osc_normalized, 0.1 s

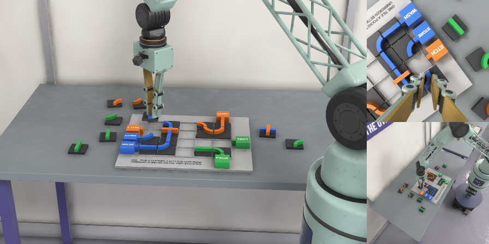R 595 -578 82, 2 1 -100, 71 -70 1, 16. Base. Camera 355 1166 926, 7 -89 -45, -100 -8 0

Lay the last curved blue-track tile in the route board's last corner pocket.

[-0.007, -0.004, 0.000, 0.000, 0.000, 0.000, 1.00, 0.000, 0.000, 0.000]
